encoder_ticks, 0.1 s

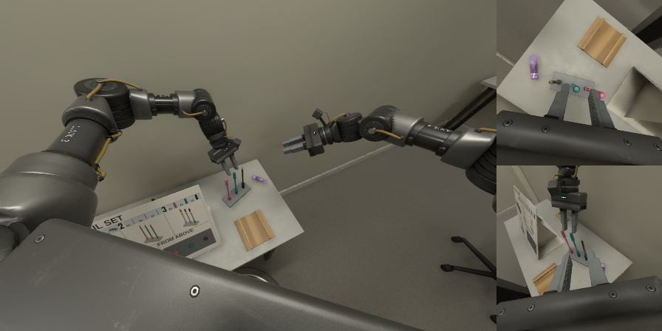R joints 87 27 -101 83 -27 35 -117, 579 -13 327, -12 85 -52, 99 15 1, 26. L joints 87 34 -104 90 -63 19 -149, 513 188 209, -20 -36 -91, -89 46 1, 32. Torso joints 828. Base. Head 14 52. Camera 124 18 768, 60 15 -78, 25 -97 0
3035,2360,895,2990,1742,2444,714,26,3039,2436,865,3077,1333,2261,349,32,828,0,0,2048,2211,2636

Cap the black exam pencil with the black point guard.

3036,2360,895,2992,1741,2442,715,26,3049,2529,903,3196,1319,2177,547,32,828,0,0,2048,2210,2636
